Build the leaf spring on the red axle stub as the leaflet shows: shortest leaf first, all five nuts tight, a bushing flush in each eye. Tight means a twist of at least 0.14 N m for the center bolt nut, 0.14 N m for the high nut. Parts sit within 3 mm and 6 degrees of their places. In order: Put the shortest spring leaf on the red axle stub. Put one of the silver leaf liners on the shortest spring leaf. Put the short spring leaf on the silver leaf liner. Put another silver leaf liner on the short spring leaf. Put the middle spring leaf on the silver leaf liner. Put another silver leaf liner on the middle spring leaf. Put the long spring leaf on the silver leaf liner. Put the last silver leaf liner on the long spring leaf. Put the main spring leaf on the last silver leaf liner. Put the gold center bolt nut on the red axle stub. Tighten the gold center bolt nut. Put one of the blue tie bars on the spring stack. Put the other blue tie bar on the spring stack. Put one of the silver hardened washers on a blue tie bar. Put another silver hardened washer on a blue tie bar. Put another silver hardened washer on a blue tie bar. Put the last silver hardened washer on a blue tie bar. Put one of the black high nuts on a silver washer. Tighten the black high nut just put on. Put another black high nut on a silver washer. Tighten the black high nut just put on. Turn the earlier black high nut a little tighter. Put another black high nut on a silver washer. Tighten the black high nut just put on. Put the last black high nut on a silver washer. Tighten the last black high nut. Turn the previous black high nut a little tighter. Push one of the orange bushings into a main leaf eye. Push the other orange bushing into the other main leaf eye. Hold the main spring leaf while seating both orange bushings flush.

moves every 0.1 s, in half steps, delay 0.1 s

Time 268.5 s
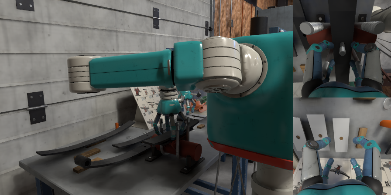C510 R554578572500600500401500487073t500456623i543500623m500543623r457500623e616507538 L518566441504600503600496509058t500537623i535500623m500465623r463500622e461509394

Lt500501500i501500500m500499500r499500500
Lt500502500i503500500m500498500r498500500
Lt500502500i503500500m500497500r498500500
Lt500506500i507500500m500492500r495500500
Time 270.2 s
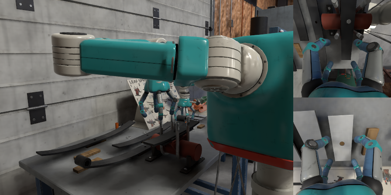C510 R554590574500600500400500491080t500454623i546500623m500546623r453500623e612515536 L505545434503600503600497509077t500545623i545500623m500455623r456500623e457496377

L403478446498500503500
L401480445
L404482445498500503500
L412480451
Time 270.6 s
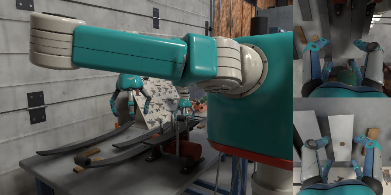C510 R554590574500600500400500491080t500454623i546500623m500546623r453500623e612515536 L483541422502600501600498509077t500545623i545500623m500455623r456500623e459491353

L426482458
L444486469499500502500
L465490480
L483494490
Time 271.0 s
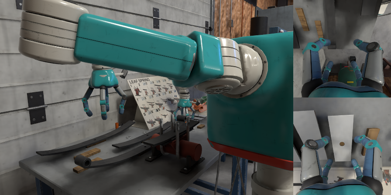C510 R554590574500600500400500491080t500454623i546500623m500546623r453500623e612515536 L466538413501600500600499509077t500545623i545500623m500455623r456500623e463488340

L494496495
hold
hold
L503496500
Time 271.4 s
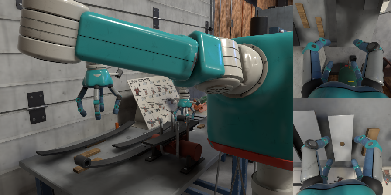C510 R554590574500600500400500491080t500454623i546500623m500546623r453500623e612515536 L463538411500600500600500509077t500545623i545500623m500455623r456500623e464488339

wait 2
R501500498
R501506498
R501508498
R501506498
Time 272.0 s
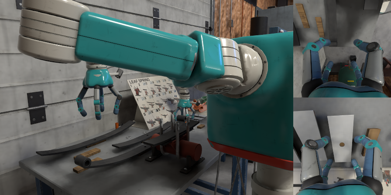C510 R554591574500600500400500491080t500454623i547500623m500546623r453500623e611516535 L463538411500600500600500509077t500545623i545500623m500455623r456500623e464488339

R501496498
hold
hold
hold
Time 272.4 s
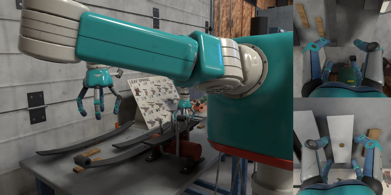C510 R554591574500600500400500491080t500454623i547500623m500546623r453500623e612516535 L463538412500600500600500509077t500545623i545500623m500455623r456500623e464488339

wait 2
R500490500
R500486500
R501488498
hold
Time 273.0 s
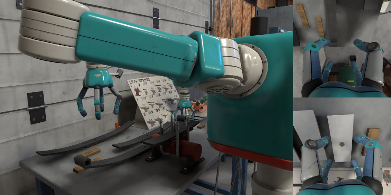C510 R554590574500600500400500491080t500454623i547500623m500546623r453500623e612515536 L463538412500600500600500509077t500545623i545500623m500455623r456500623e464488339

hold
hold
Rt500505500i495500500m500495500r505500500
hold
Rt500505500i495500500m500495500r505500500
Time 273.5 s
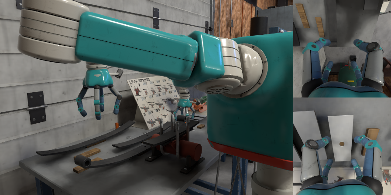C510 R554590574500600500400500491075t500456624i545500623m500545623r455500623e612515536 L463538411500600500600500509077t500545623i545500623m500455623r456500623e464488339

Rt500505500i495500500m500495500r505500500
Rt500505500i495500500m500495500r505500500
Rt500502500i495500500m500495500r505500500
Rt500499500i495500500m500495500r505500500
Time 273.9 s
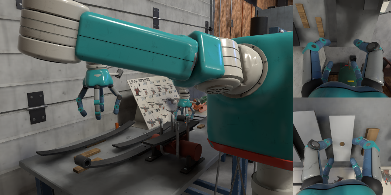C510 R554590574500600500400500491065t500460624i539500623m500539623r461500623e612515536 L463538411500600500600500509077t500545623i545500623m500455623r456500623e464488339

Rt500502500i498500500m500498500r502500500
Rt500507499i494500499m500494499r506500499
Rt500509498i492500498m500491498r509500498
Ri491500498
hold
Rt500506499
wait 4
R499472494
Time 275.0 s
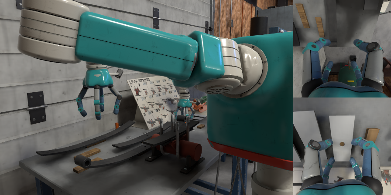C510 R554590574500600500400500491062t500463623i538500623m500538623r463500623e612515536 L463538411500600500600500509077t500545623i545500623m500455623r456500623e464488339

R496450482500494500500
R486436448500480500500
R478434412500468500500
R474432394500460500500
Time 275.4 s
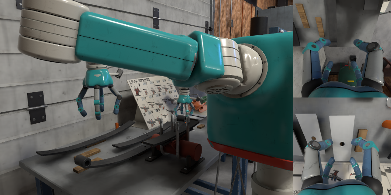C510 R551580566500600500402500481062t500462623i538500623m500538623r463500623e617506538 L463538412500600500600500509077t500545623i545500623m500455623r456500623e464488339

R473436388500458500500
R470440386500458500500
R469444383498458499500
R467450382497460500500
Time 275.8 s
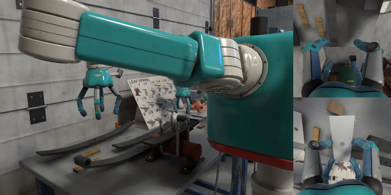C510 R546569544500600501411500454062t500463623i538500623m500538623r463500623e617499538 L463538412500600500600500509077t500545623i545500623m500455623r456500623e464488339

R469454380497460500500
R469458380500458500500
R470460379500458500500
R470460379498458499500
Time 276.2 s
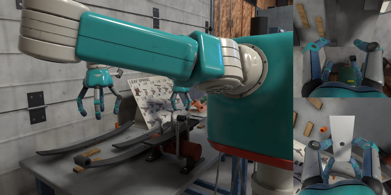C510 R539559518500600500430500429062t500463623i538500623m500538623r463500623e609494535 L463538412500600500600500509077t500545623i545500623m500455623r456500623e464488339

R470460379498458499500
R467462379500460500500
R467462379499460502500
R469466376499458502500
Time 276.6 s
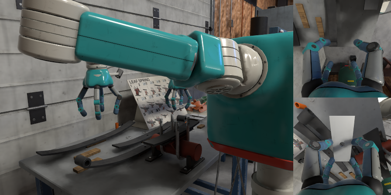C510 R532551491500600500456500410062t500463623i538500623m500538623r463500623e595490527 L463538411500600500600500509077t500545623i545500623m500455623r456500623e464488339

R469472376500458500500
R468480378500460500500
R469488380498460499500
R475498395500464500500
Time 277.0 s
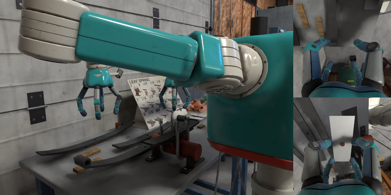C510 R525546464500600500487500401062t500463623i538500623m500538623r463500623e579487512 L463538411500600500600500509077t500545623i545500623m500455623r456500623e464488339

R480504416499472502500
R485506442499482502500
R492504467499488502500
R498500486
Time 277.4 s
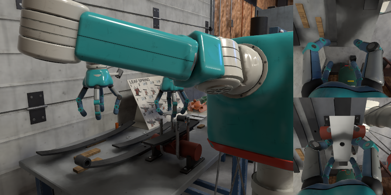C510 R520547445500600500509500400062t500463623i538500623m500538623r463500623e569489499 L463538411500600500600500509077t500545623i545500623m500455623r456500623e464488339

R501498496
hold
hold
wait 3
R501506498501500498500
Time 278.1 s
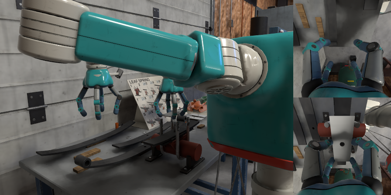C510 R520548443500600499511499401062t500463623i538500623m500538623r463500623e568489497 L463538411500600500600500509077t500545623i545500623m500455623r456500623e464488339

R501516498
R500520500503502500500
R500518500503502500500
R501516498501502498500
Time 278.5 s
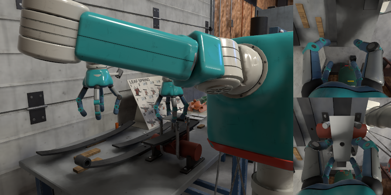C510 R520552443501600500511500401062t500463623i538500623m500538623r463500623e567491497 L463538411500600500600500509077t500545623i545500623m500455623r456500623e464488339

R503510500
hold
R501498498
hold
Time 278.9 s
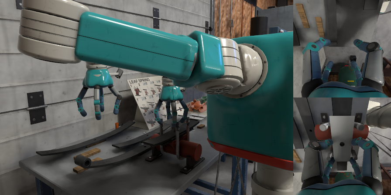C510 R520555443501600501510501400062t500463623i538500623m500538623r463500623e567492497 L463538411500600500600500509077t500545623i545500623m500455623r456500623e464488339

R501496498
hold
R502498501
R502502501
R501502498
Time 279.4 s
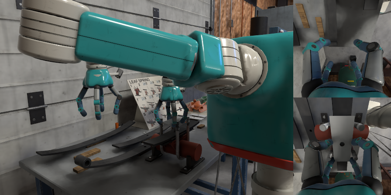C510 R520555443501600501510501400062t500463623i538500623m500538623r463500623e567493497 L463538411500600500600500509077t500545623i545500623m500455623r456500623e464488339

R500500497
R500500497
R501502498
R503504500
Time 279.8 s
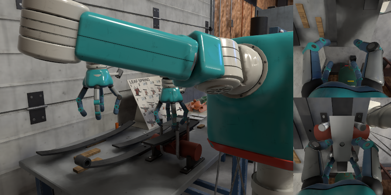C510 R519556443501600501510501400062t500463623i538500623m500538623r463500623e567493496 L463538411500600500600500509077t500545623i545500623m500455623r456500623e464488339

R503504500
R501502498
hold
hold
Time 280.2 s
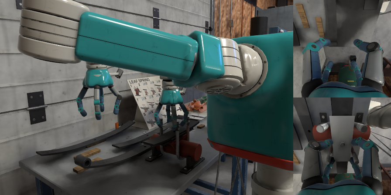C510 R520558443501600501510501400062t500463623i538500623m500538623r463500623e567494496 L463538411500600500600500509077t500545623i545500623m500455623r456500623e464488339

hold
R502508501
R502522501
R501526498
R501522498
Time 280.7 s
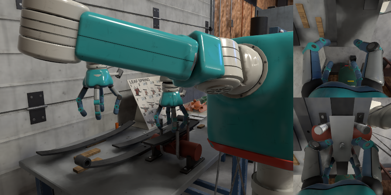C510 R520561443501600501510501400062t500463623i538500623m500538623r463500623e567496497 L463538411500600500600500509077t500545623i545500623m500455623r456500623e464488339

R501514498
R501508498
hold
hold
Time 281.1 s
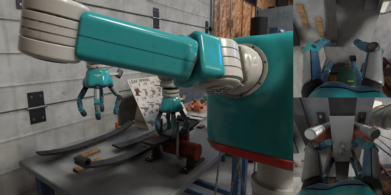C510 R520565443501600501510501400062t500463623i538500623m500538623r463500623e566498496 L463538411500600500600500509077t500545623i545500623m500455623r456500623e464488339

hold
R500498500t500503499i496500499m500496499r504500499 Lt500502500i502500500m500498500r498500500
Rt500501500i499500500m500499500r501500500
Rt500498500i501500500m500501500r498500500
Rt500497500i503500500m500503500r497500500
Rt500496500i504500500m500504500r496500500
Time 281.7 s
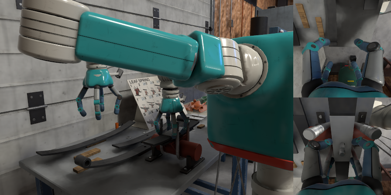C510 R520565443502600501510501400066t500461623i540500623m500540623r461500623e566498496 L463538411500600500600500509080t500547623i546500623m500453623r454500623e464488339

Rt500496500i504500500m500504500r496500500
Ri503500500
Rm500501500
R503484500
R503460500
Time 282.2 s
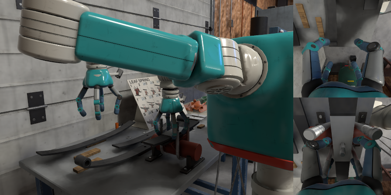C510 R519565443501600501510501400073t500457623i543500623m500543623r457500623e566498496 L463538411500600500600500509080t500547623i546500623m500453623r454500623e464488339

R501430498 L505502511
R501400498 L512512531
R500398520501500498500 L522524558
R501424556504500498500 L532536585
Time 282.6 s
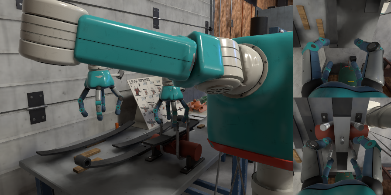C510 R520551443501600501510501400073t500457623i543500623m500543623r457500623e567490497 L464540415500600500600500509080t500547623i546500623m500453623r454500623e462489343

R503462587 L537542602
R504500607502500497500 L539544606
R504520617505500496500 L541546607
R505524618505500496500 L541544607
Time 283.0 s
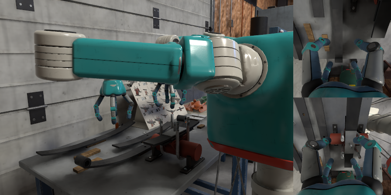C510 R520542461503600503510503401073t500457623i543500623m500543623r457500623e574486506 L472549436500600500600500509080t500547623i546500623m500453623r454500623e457498365

R505524618505500496500 L539544606
R505526618505500496500 L540544604e526528611
R505530618505500496500 L539546606
R505532615504500498500 L539544606
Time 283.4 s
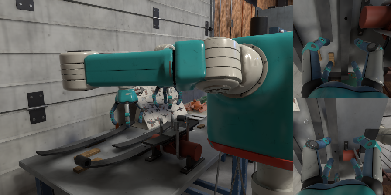C510 R521549491506600507510506401073t500457623i543500623m500543623r457500623e584491519 L481561463500600500600500509080t500547623i546500623m500453623r454500623e462508397

R504538612504500498500 L540544604
R504542612507500498500 L539546606
R506548611505500496500 L535542598
R505548608504500498500 L531534582
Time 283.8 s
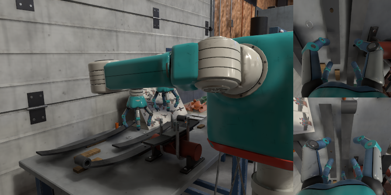C510 R521559517509599510510509401073t500457623i543500623m500543623r457500623e588497523 L490572487500600500600500509080t500547623i546500623m500453623r454500623e476514419

R507554589506500499500 L524526562
R508560560 L515516541
R505556531503500500500 L507506520
R505540511 L502500507
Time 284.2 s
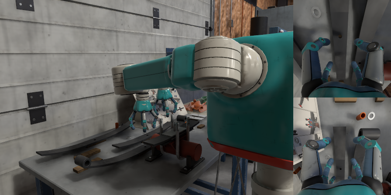C510 R522570533510599511510510401073t500457623i543500623m500543623r457500623e589504524 L494577499500600500600500509080t500547623i546500623m500453623r454500623e484516427

R503520500 L500498500500498500500
hold
R501498498
hold
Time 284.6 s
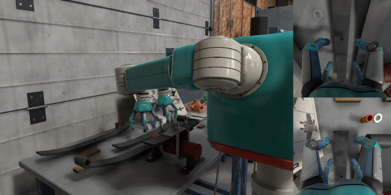C510 R523576535510599512510511401073t500457623i543500623m500543623r457500623e588507524 L494578500500600500600500510080t500547623i546500623m500453623r454500623e486516428

hold
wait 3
R500512503 L500516500
R501528506500498500500 L497536500
R504540505 L498544499500502500500
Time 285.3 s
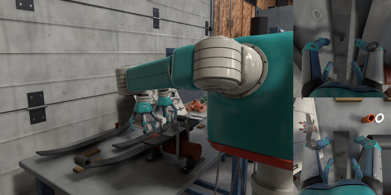C510 R523579535510599512510511401073t500457623i543500623m500543623r457500623e588508523 L494581500500600500600500510080t500547623i546500623m500453623r454500623e486517428

R505540504 L501542498
R503528502 L501534498
R503518502 L501522498
L500510500
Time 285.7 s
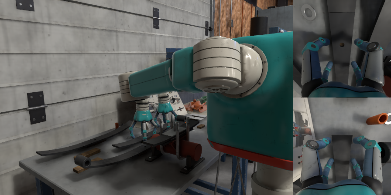C510 R523586537510599512511511401073t500457623i543500623m500543623r457500623e587513522 L493590500500600500600500509080t500547623i546500623m500453623r454500623e488522429

R501500498
hold
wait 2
L501500498
L501504498
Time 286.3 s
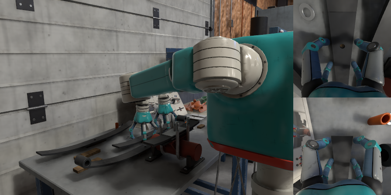C510 R523587537510599512511511401073t500457623i543500623m500543623r457500623e587514522 L493591500500600500600500509080t500547623i546500623m500453623r454500623e489523429

L501506498
L501506498
L501506498
L501496498
